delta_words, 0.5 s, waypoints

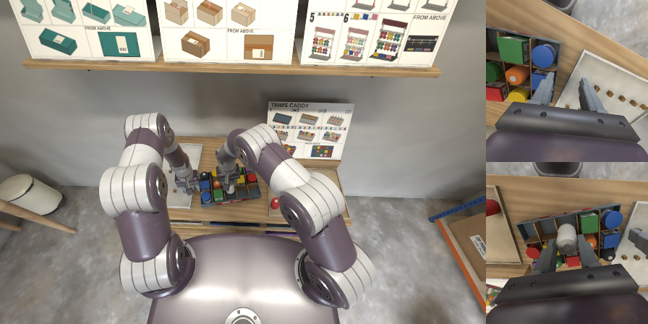R -62 777 414, 0 100 0, -98 0 -18, 41. L -242 821 409, 0 100 -1, -98 0 -19, 49. Base. Camera 1757, 0 82 57, 100 0 0

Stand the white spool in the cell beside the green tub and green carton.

R right 1 down 42 near 1 tipaway 2 close 11 L right 0 tipaway 0 B500500500
